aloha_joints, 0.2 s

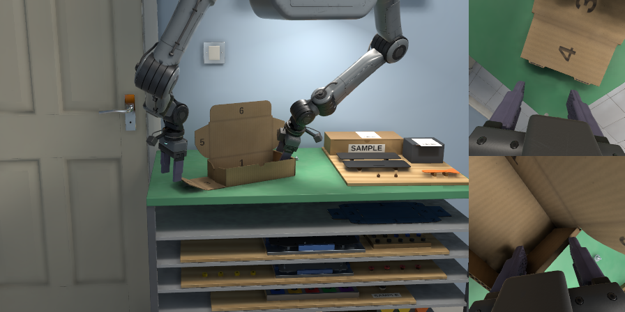R joints 31 37 -100 92 12 -51 19, 381 -134 908, 54 7 -84, 80 -36 48, 64. L joints -7 33 -22 91 -41 -57 -9, 347 290 904, 15 3 -99, -96 -22 -15, 64. Torso joints 710. Base. Camera -1400 851 1442, 88 -40 -25, -41 -91 0
[-0.118, 0.576, -0.390, 1.593, -0.717, -0.988, -0.159, 0.68, 0.549, 0.638, -1.740, 1.601, 0.212, -0.892, 0.331, 0.69, 0.710, 0.000, 0.000, 0.000]

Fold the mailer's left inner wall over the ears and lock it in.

[-0.113, 0.570, -0.400, 1.517, -0.681, -0.870, -0.200, 0.68, 0.543, 0.631, -1.721, 1.585, 0.168, -0.883, 0.348, 0.68, 0.710, 0.000, 0.000, 0.000]
